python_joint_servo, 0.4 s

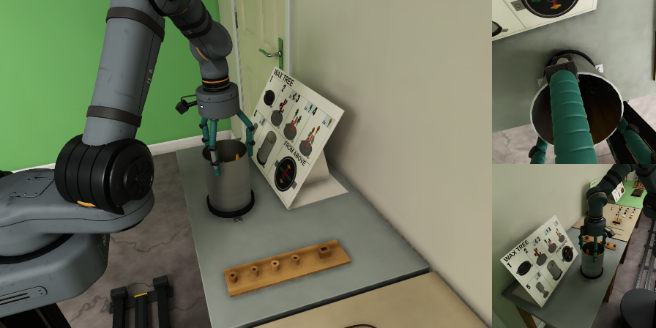R joints 20 -74 33 101 -15 55 10, 431 249 925, 0 -1 -100, 49 -87 1, 119. Torso joints 755. Base. Camera 308 -492 1389, 20 82 -54, 96 -28 -7
arm.servo_j([0.350, -1.291, 0.568, 1.763, -0.259, 0.952, 0.178])
arm.gripper.move(0.119)
torso.move(0.755)
base.move(0.000, 0.000, 0.000)

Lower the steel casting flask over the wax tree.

arm.servo_j([0.355, -1.297, 0.583, 1.770, -0.252, 0.925, 0.189])
arm.gripper.move(0.105)
